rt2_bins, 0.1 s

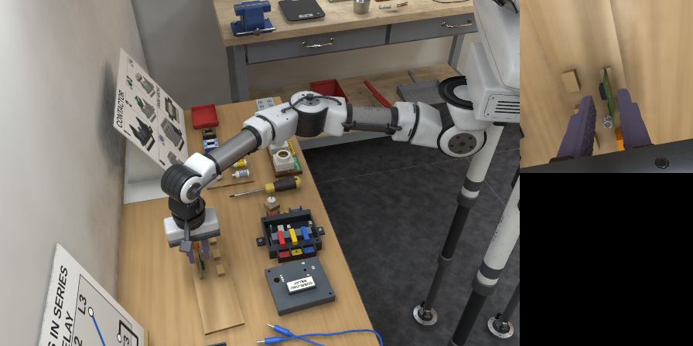R 808 332 73, 0 0 -100, 90 44 0, 23. Base. Camera 498 966 926, 17 -72 -67, -98 -18 -6

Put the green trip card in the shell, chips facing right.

0 128 128 125 128 128 128 202 128 128 128
